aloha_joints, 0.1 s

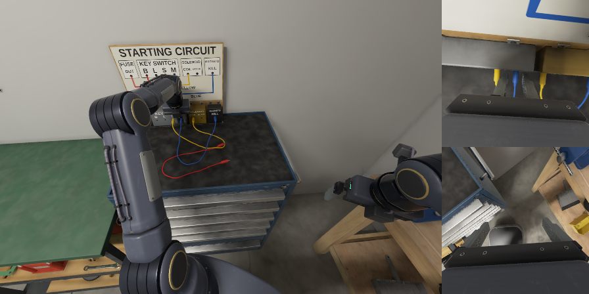R joints -8 -6 17 114 -27 63 31, 376 -175 148, 34 0 -94, 0 -100 0, 110. L joints 19 33 -5 62 -20 57 11, 586 503 54, 29 17 -94, 51 -86 0, 28. Torso joints 503. Base. Head 25 45. Camera 46 36 559, 64 30 -71, 43 -90 0
[0.339, 0.583, -0.091, 1.090, -0.341, 0.994, 0.194, 0.26, -0.131, -0.102, 0.294, 1.985, -0.476, 1.106, 0.544, 1.00, 0.503, 0.000, 0.000, 0.000, 0.442, 0.785]

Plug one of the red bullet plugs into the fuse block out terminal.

[0.294, 0.530, -0.100, 1.116, -0.355, 1.034, 0.231, 0.20, -0.131, -0.102, 0.293, 1.985, -0.476, 1.106, 0.544, 1.00, 0.503, 0.000, 0.000, 0.000, 0.442, 0.785]
